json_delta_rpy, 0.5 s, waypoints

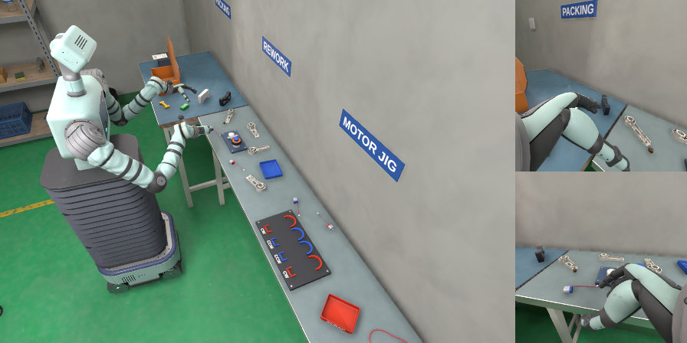R 507 100 77, 5 70 -71, 100 -7 0, 35, tips 13 6 105, 13 71 105, 5 37 63. L 492 329 161, 68 -40 -61, -51 -86 0, 81, tips 13 10 103, 18 -89 104, 3 -90 105. Base. Camera 390 -1249 1080, 21 68 -70, 96 -29 0

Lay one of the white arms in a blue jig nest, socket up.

{"right": {"position": {"x": -0.9, "y": 0.2, "z": -0.7}, "grip": 0.36, "thumb": {"thumb_x": -0.6, "thumb_y": 4.6, "thumb_z": -0.1}, "index": {"index_x": -0.5, "index_y": -3.1, "index_z": -0.2}, "middle": {"middle_x": 0.0, "middle_y": 0.0, "middle_z": -1.0}}, "left": {"position": {"x": -0.5, "y": 0.2, "z": 0.1}, "rotation": {"roll": 0.1, "pitch": 0.0, "yaw": 0.0}, "thumb": {"thumb_x": 0.0, "thumb_y": -0.1, "thumb_z": 0.0}, "index": {"index_x": 0.0, "index_y": 0.1, "index_z": 0.0}, "middle": {"middle_x": 0.0, "middle_y": 0.1, "middle_z": 0.0}}, "base": {"forward": 0.9, "left": -0.3, "turn_left": 0.0}}
